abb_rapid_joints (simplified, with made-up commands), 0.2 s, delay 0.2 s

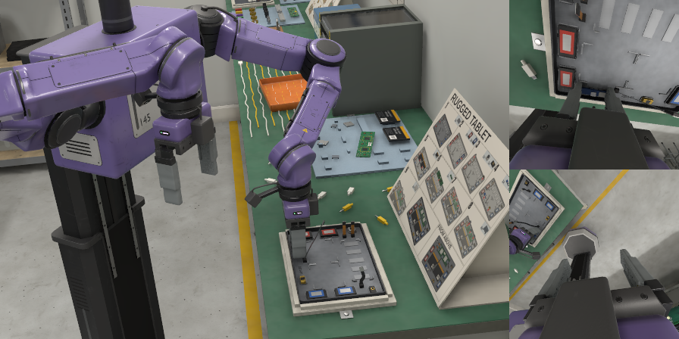R joints 153 66 48 128 -26 -111 89, 370 -248 333, 0 0 -100, 0 -100 0, 94. L joints 70 31 81 108 -84 -94 142, 394 51 29, 0 0 -100, 54 -84 0, 45. Torso joints 813. Base. Camera 1003 -1065 882, -47 75 -46, 87 49 -8
T_ROB_R: MoveAbsJ [153.3,66.0,48.0,128.4,-25.9,-110.5,89.3], v10, fine, tool0;
T_ROB_R: g_MoveTo 94.0;
T_ROB_L: MoveAbsJ [70.4,30.6,81.5,108.3,-84.2,-93.8,142.2], v10, fine, tool0;
T_ROB_L: g_MoveTo 45.2;
Set_torso [813.1];
Set_base [0.0,0.0,0.0];

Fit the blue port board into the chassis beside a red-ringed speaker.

T_ROB_R: MoveAbsJ [153.2,65.9,48.0,128.3,-25.9,-110.5,89.2], v10, fine, tool0;
T_ROB_L: MoveAbsJ [70.2,30.6,81.5,107.9,-84.2,-93.3,141.7], v10, fine, tool0;
T_ROB_L: g_MoveTo 55.2;
Set_base [0.0,0.1,0.0];
